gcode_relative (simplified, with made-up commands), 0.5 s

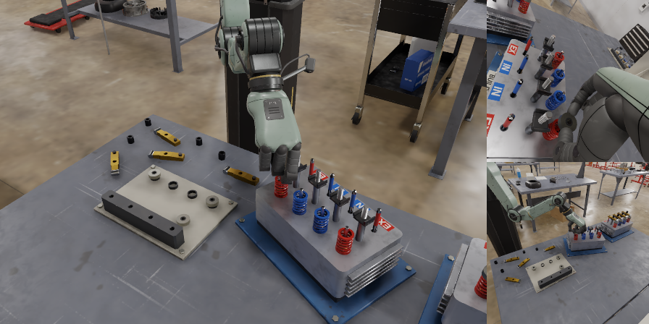R 531 388 161, -1 -3 -100, 77 64 -3, 12, tips 23 34 129, 24 76 130, 8 54 76, -14 51 67. Base. Camera 1146 661 703, -69 -40 -61, -50 87 -1

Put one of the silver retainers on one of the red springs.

G91 G1 X0.2 Y0.1 Z-12.2 A0.0 B0.0 C0.0 S0.0
